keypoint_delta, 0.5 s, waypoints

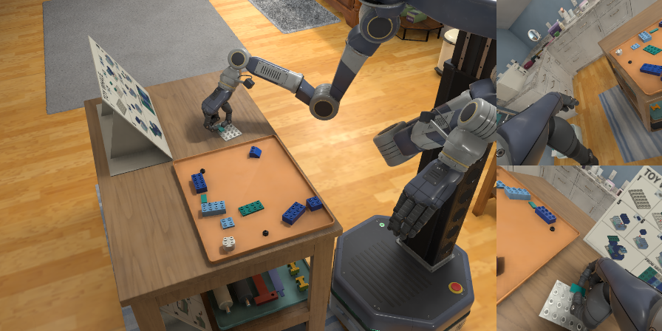R -136 900 1223, 7 99 -7, -86 2 -50, 4, tips 18 33 107, 19 59 108, 6 45 63, -10 43 56, -22 42 51. L 317 740 673, 0 100 0, 85 0 53, 96, tips 15 12 123, 21 -106 124, 4 -106 125, -13 -107 122, -28 -104 102. Camera 920, -3 65 76, 100 5 0

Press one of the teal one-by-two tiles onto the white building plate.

R500506501496500500504500504t500507496i501492495m500499501r500499501l500500500 L500500500501500499501500499t500500500
